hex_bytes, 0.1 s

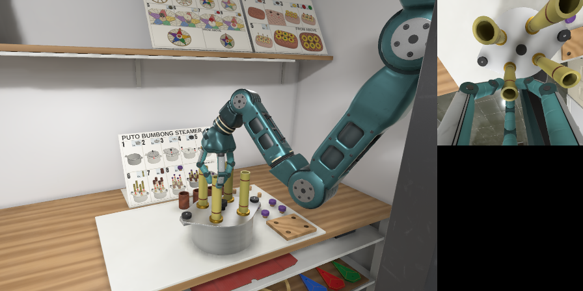R 5 337 784, -1 100 0, 94 1 -34, 24, tips 0 -21 152, 17 10 152, -18 11 152. Base. Camera 573, 1 28 96, 100 -2 0

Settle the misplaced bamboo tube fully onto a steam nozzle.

800800800800800800D198007EF7FD800800800800800800800800800
